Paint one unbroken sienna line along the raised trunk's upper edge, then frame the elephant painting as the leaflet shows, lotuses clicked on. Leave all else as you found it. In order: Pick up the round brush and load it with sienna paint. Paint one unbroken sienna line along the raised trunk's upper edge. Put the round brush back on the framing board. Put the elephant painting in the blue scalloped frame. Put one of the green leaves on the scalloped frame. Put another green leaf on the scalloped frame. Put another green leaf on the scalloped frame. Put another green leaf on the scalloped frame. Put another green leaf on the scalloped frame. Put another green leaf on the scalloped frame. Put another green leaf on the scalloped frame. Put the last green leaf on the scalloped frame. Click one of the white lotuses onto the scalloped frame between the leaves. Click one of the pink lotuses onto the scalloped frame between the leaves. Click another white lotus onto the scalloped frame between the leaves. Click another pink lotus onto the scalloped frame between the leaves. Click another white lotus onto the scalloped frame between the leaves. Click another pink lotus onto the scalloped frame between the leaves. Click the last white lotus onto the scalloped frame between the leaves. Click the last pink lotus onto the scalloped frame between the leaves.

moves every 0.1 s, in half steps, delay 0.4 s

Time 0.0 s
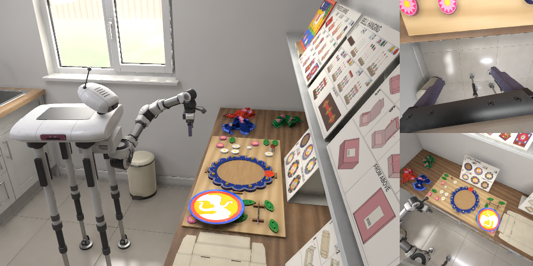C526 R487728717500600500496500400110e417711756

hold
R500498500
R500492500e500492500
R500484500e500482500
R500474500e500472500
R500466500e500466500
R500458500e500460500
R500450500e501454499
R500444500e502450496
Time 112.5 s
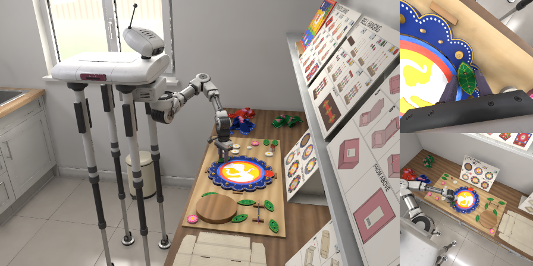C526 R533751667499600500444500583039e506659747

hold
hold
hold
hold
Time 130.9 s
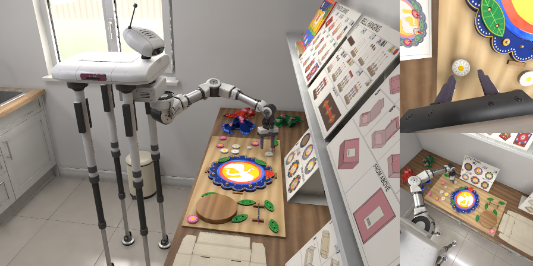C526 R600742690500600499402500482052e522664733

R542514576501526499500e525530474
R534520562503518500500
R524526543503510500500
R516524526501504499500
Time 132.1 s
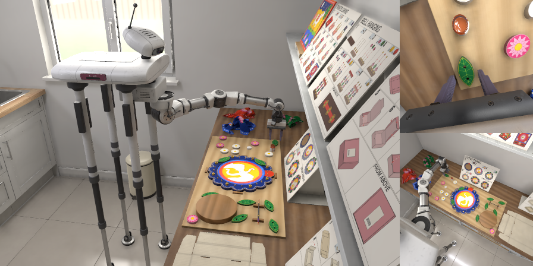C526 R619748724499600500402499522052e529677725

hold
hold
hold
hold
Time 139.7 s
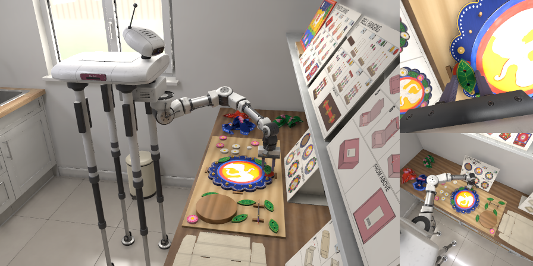C526 R589746631500600500402500519039e537666703

R501512499
R500512500
R500512500
R500508500
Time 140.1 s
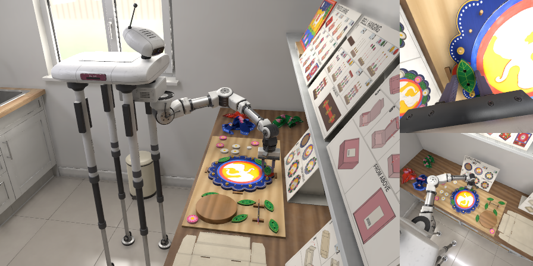C526 R589748631500600500402500519039e537668703

hold
hold
hold
hold
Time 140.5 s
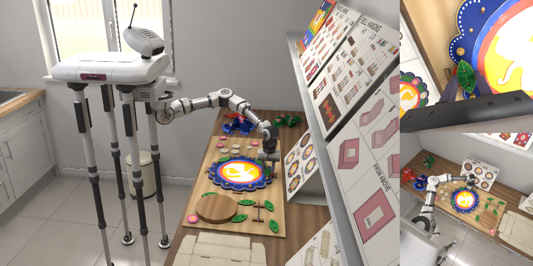C526 R589751631500600500402500519039e537669703

hold
hold
hold
hold
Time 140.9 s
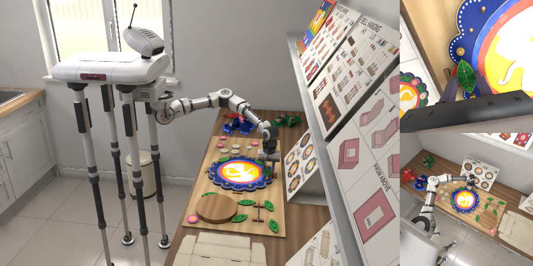C526 R589751631500600500402500519039e537669703

hold
hold
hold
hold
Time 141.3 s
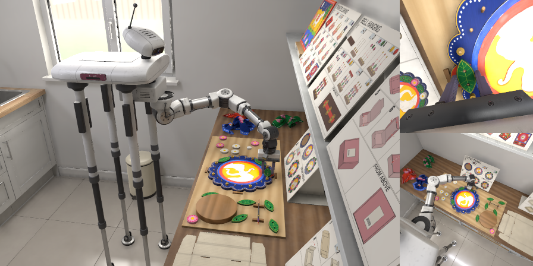C526 R589751631500600500402500519039e537669703

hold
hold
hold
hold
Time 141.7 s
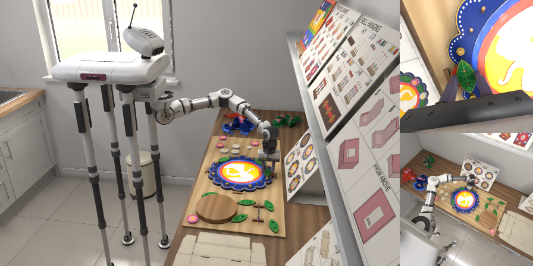C526 R589751631500600500402500519039e537669703

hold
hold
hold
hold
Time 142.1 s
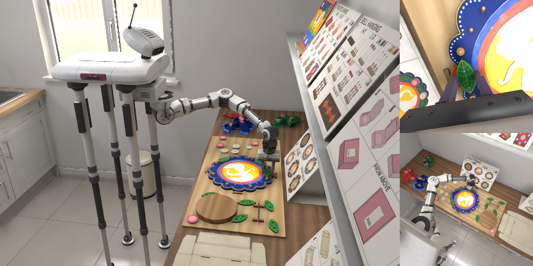C526 R589751631500600500402500519039e537669703

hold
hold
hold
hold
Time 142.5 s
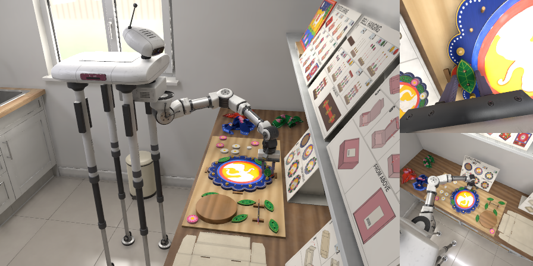C526 R589751631500600500402500519039e537669703

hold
R500502500500500500510
hold
hold
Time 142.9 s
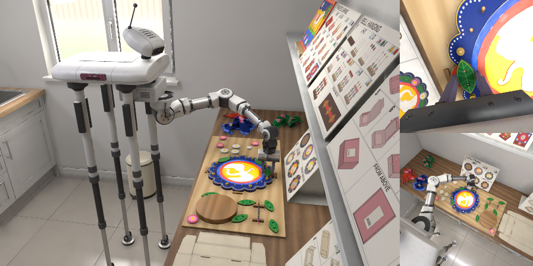C526 R589751631500600500402500519039e537669703

hold
hold
hold
R500496500
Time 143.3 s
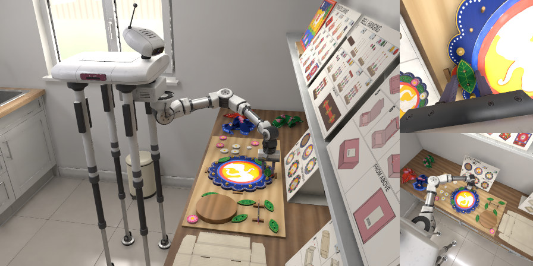C526 R589751631500600500402500519039e537669703

R500482497e497486500
R497466489500498500471e497476494
R492460460500492500500e502478476
R485462429500486500500e510482449
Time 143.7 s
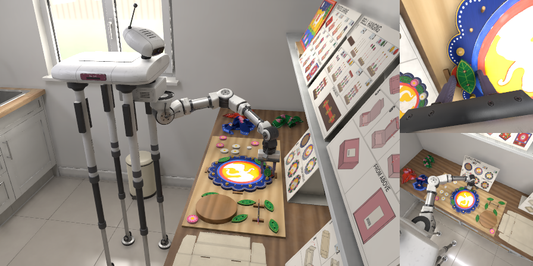C526 R589751631500600500402500519049e537669703

R478478405500480500500e513488430
R477492395500476500500e513496418
R476500391500476500500e510506415
R474500389501476501500e506508408
